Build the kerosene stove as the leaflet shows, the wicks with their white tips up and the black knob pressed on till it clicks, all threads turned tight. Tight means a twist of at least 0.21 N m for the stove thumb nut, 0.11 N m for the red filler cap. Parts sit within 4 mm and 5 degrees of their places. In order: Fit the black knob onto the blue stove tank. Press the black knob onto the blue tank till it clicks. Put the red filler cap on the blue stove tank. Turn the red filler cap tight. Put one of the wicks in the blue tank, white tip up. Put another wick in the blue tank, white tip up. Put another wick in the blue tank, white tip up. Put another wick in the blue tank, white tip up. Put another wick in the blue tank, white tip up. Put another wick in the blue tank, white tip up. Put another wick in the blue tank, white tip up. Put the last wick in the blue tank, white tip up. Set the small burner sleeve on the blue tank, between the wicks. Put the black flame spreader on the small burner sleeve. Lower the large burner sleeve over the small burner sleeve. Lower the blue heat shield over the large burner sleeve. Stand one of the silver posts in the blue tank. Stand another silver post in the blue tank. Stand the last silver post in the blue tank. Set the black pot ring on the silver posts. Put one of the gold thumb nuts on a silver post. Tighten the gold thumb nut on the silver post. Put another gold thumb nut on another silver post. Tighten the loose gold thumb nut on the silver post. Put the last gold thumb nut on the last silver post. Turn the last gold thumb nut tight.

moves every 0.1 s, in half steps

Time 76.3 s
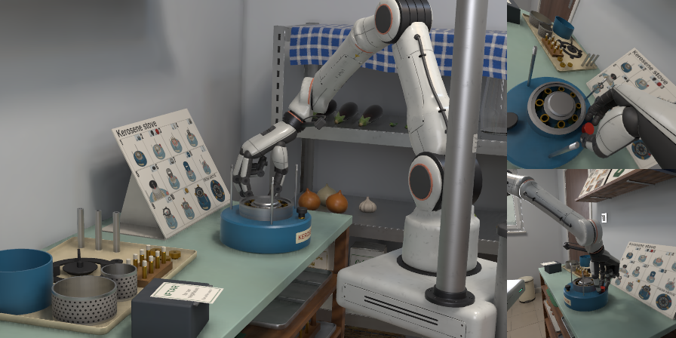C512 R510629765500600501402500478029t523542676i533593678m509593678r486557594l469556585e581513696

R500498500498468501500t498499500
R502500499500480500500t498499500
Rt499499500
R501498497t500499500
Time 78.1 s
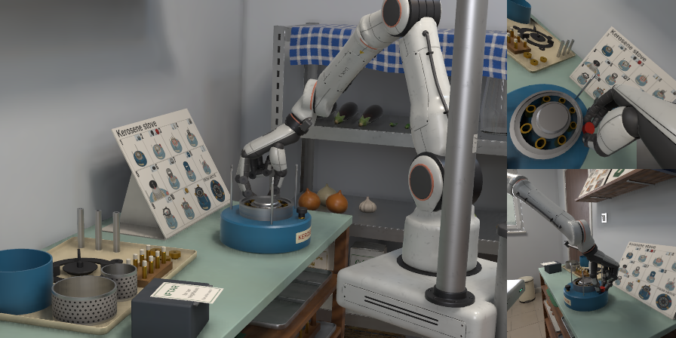C512 R510629765500600499403501524020t518545676i534586678m509587678r486557587l470557578e584509687

R502500499503546501500t507521494r499501496l500501497
R504498498503534501500
R504498498502516499500t509521494r500501496l500501497
R502500499
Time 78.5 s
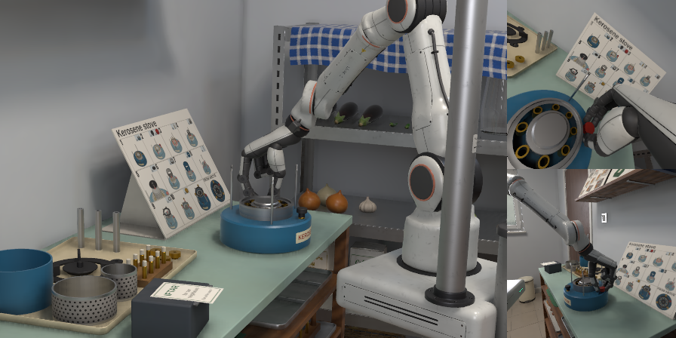C512 R510629765500600499410500543020t518545676i534586678m510588678r486558582l469559575e585507682

Rt509521494r500501497l500501497
hold
R502498499t505511498i499496499m499493498l500500499
Rt499500500i500499500m500499500r500500501l500499501
Rt500499500i500501500m500501500
Rt500499500i500502500m500502500
Rt501498500i500502500l501500501
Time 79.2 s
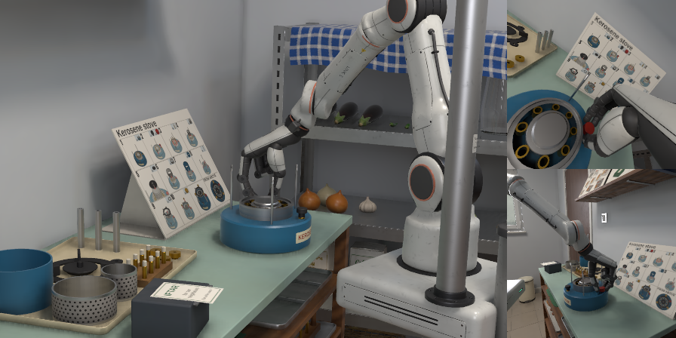C512 R510629765500600500410500543025t517543677i535588678m510590679r486558581l469558574e585507681

R502498499t501497500i500503500m500502500
Rt502493500i499507500m500506499r500499503l501500502
Rt503494500m500505499l500500504
Rt502497500i499504500r500499508l500499505
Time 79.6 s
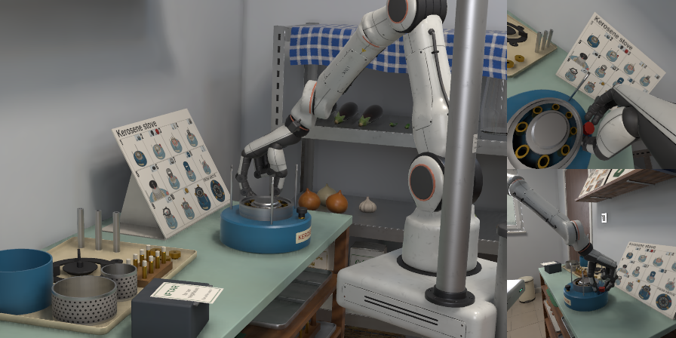C512 R510629765500600500410500543037t520537677i534595678m509595678r486557585l469558577e585506681

Rt502500500l501497507
R502492499r500499505
R502480499r500500503l501498504
R502464499r499500503l500500502
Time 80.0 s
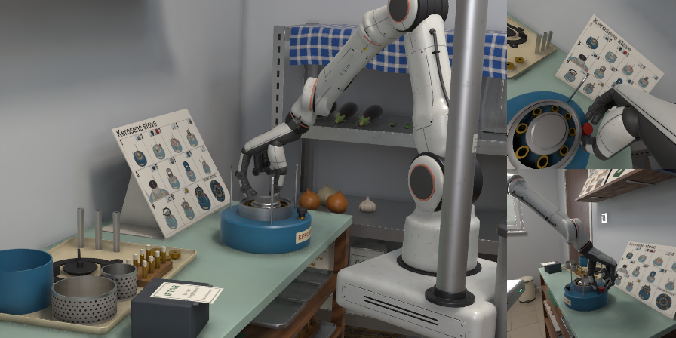C512 R510626765500600500410500543037t521537677i534595678m509596678r486557592l470555583e586506680

R502446499
R502432499
R502418499
R502416499
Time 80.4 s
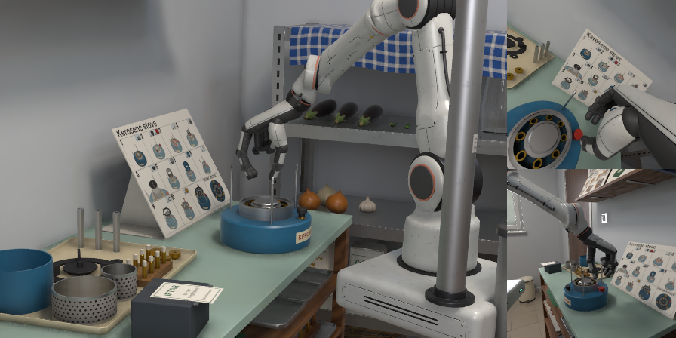C512 R510611765500600500410499543037t521537677i534595678m509596678r486557593l470556584e589504674

R501424497
R502440499
R502460499
R502474499
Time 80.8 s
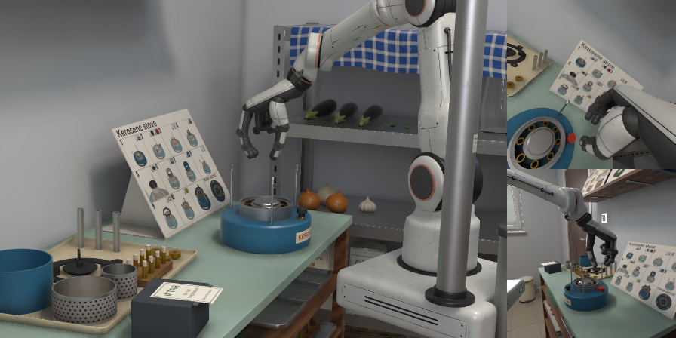C512 R510599765500600500410500543037t521537677i534595678m509596678r486557593l470556584e592503670

R502488499
hold
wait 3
Ri500501500m499499500
Rt500491502i499512503m499490493
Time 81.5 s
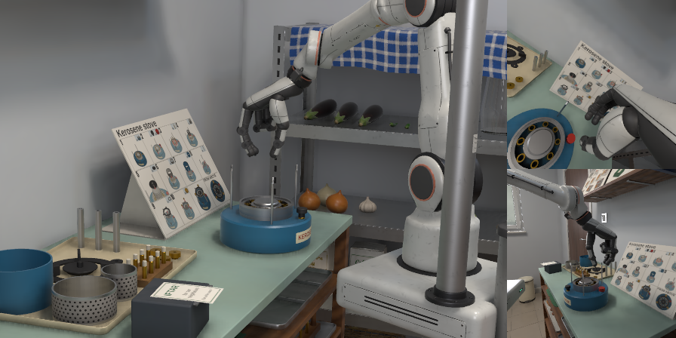C512 R510598765500600500410500543037t521537677i534596678m509595678r486557593l470556584e592503670

Rt500473503i496530503m498474473
Rt500462501i494542500m499470450
Rt501462498i491534497m500481446
Rt501472496i492523495m502494460
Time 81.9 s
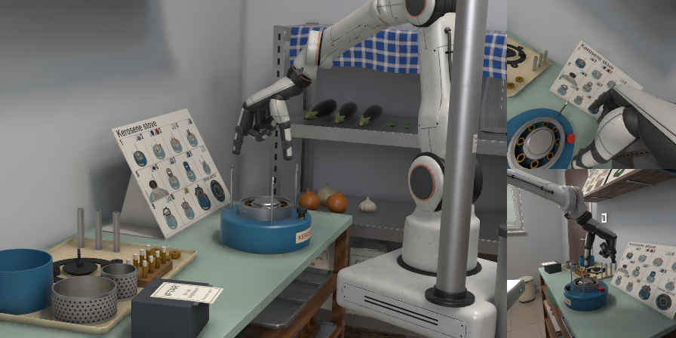C512 R510598765500600500410500543086t522494678i525641679m508563619r486557593l470556584e592503670

Rt500485497m501500481
Rm501499491
Ri499502499
R501494497t500507501i499495501m500499498
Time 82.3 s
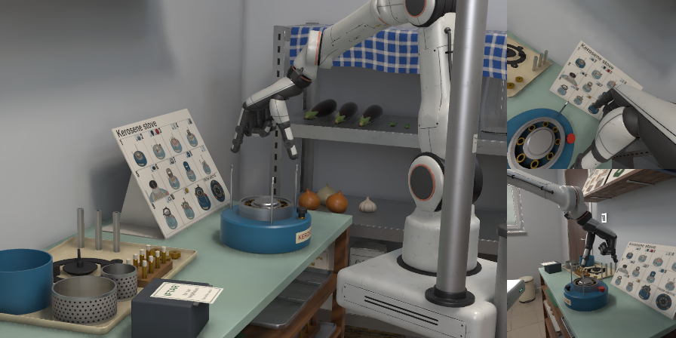C512 R510598765500600500410500543097t521485675i522646677m509562606r486557593l470556584e592503670

R497484495t500512501i499490501
R494478487500502500500t500514501i500490500
R485480474500506500500i500492499
R477488458500506500500t500505500i500492499
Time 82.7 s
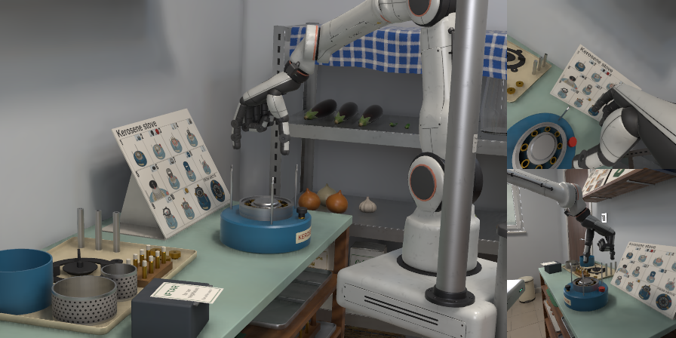C512 R508595761500600500411500546075t521500677i521632678m509562606r486557593l470556584e593502667

R468502444501508502500t500504500i500489500
R463512438501510502500t500508500i500488500
R461518435500510500500t500511500i500488500
R460522433500510500500t500511500i500488495
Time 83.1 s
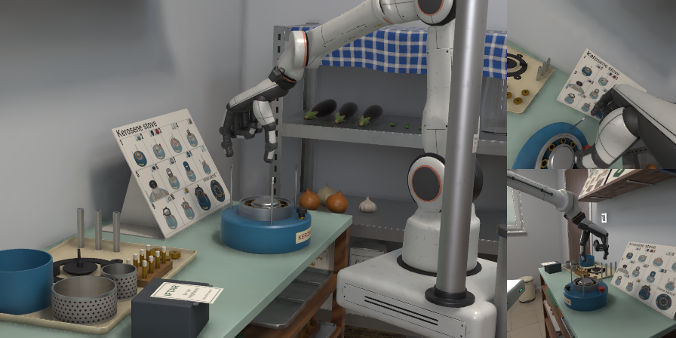C512 R499598748499600500415499552057t521510677i521616678m509562606r486557593l470556584e595502661

R461524435501510502500t500510500i500488488
R460524433501512502500t500509498i502488480
R461524435501512502500t500509493i502490484
R461522435501512502500t500510485i502490491
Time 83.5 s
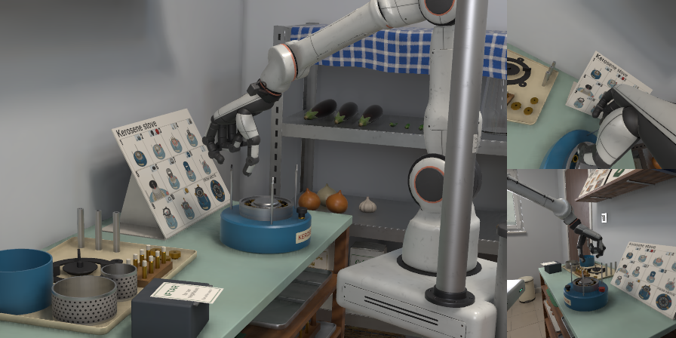C512 R490603733499600502420498559036t522523672i523600657m509562606r486557593l470556584e597501658

R461522435499514503500t501508484i501490498
R462524436499514503500i501489500
R462524436501514502500t501507492i500495500
R462524436501514502500t502511495i501495500
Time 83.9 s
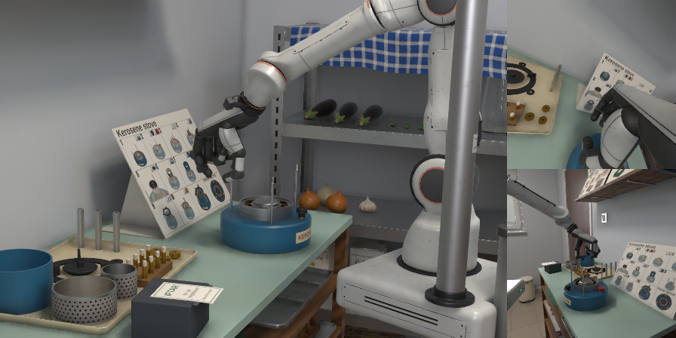C512 R480608719498600503426496568022t523533657i525590657m509561605r486557593l470556584e595502658

R461524435501512502500t502510497
R462524436500512500500t501507499
R459524436501514502500t500508500
R459524436501512502500t500502500
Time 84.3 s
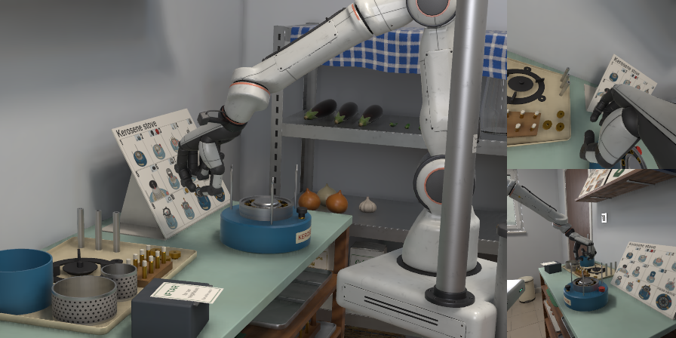C512 R471614704497600504433495574009t524544655i525587657m509561605r486557593l470556584e589502659

R461526435499512503500t500503500
R463528438499512503500t500498500
R463534440500510500500t500503498i500496498m500500499r500501499l501500499
R465540444500510500500t500502500i500499500m500501500r500500501l501500500
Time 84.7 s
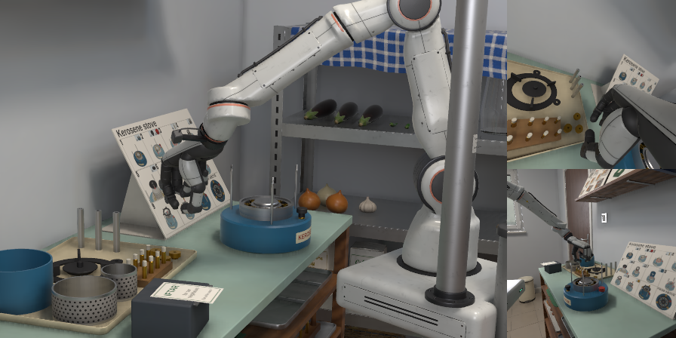C512 R462621690497600505440494580007t524545654i525585656m509561605r486557593l470556584e578504658

R469546451500510500500t500504499i500497499m500500499r500500499l500500499
R476546461501508502500t500501501i500501501m500500501r500500501l500500501
R485544474499506503500
R492538484
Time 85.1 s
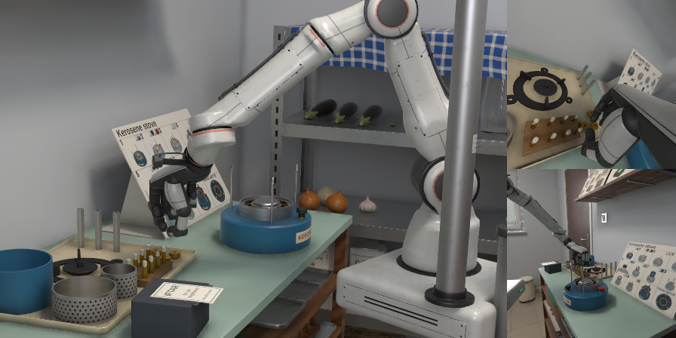C512 R457632682497600505445494584005t524547655i526586657m509561605r486557594l470556585e567508655

R498528492500502500500
R501516497
R503506501
hold
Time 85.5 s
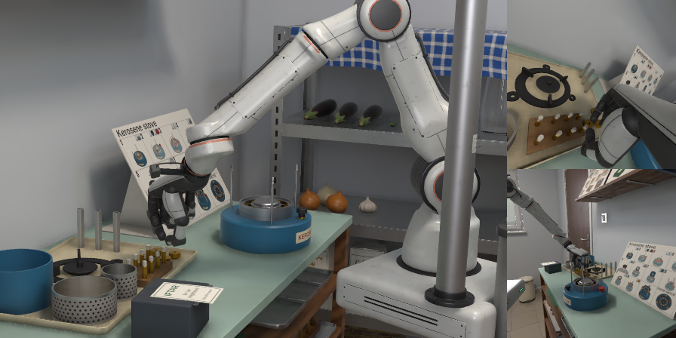C512 R457635682497600505446494584006t524547655i526586657m509561605r486557594l470556585e563509655

R503498501
hold
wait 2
R502498504
hold
